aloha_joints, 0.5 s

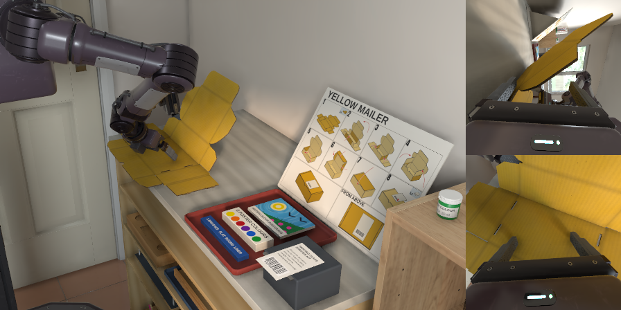R joints 75 23 -126 108 -12 -53 115, 423 29 18, 58 32 -75, 48 -87 0, 110. L joints 55 37 -85 49 -31 76 109, 550 134 105, -2 -100 -6, -16 -5 99, 110. Torso joints 813. Base. Camera -124 -1415 748, 44 79 -44, 87 -49 0
[0.960, 0.653, -1.487, 0.849, -0.533, 1.326, 1.899, 1.00, 1.303, 0.396, -2.194, 1.890, -0.205, -0.925, 2.002, 1.00, 0.813, 0.000, 0.000, 0.000]

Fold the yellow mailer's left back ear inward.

[0.998, 0.529, -1.545, 0.635, -0.548, 1.428, 1.999, 1.00, 1.287, 0.385, -2.196, 1.863, -0.214, -0.910, 2.004, 1.00, 0.813, 0.000, 0.000, 0.000]
